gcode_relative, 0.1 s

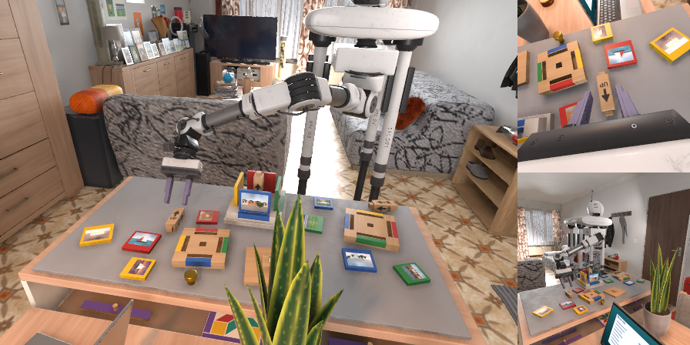R 665 -528 78, 69 2 -72, 3 -100 0, 42. Base. Camera 1383 -184 568, -88 -13 -46, -16 99 3

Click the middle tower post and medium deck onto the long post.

G91 G1 X-0.1 Y-0.1 Z-7.2
